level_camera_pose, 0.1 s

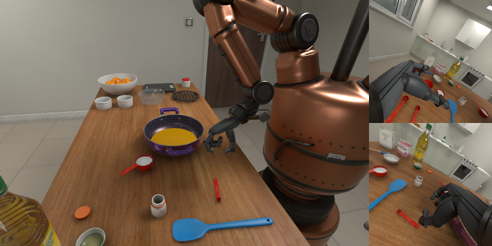R 110 371 474, -4 93 -38, -100 -6 -4, 18, tips 14 18 91, 14 60 92, 5 37 62, -8 34 55. L 270 291 152, -79 18 59, 60 0 80, 81, tips 13 10 103, 18 -89 104, 3 -89 105, -11 -90 102. Camera 501, 1 49 87, 100 -2 0
R528593369496593462400494496018t500500500i500500500m500500500r500500500 L567573288421518559560500580081t500500500i500500500m500500500r500500500

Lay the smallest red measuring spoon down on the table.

done
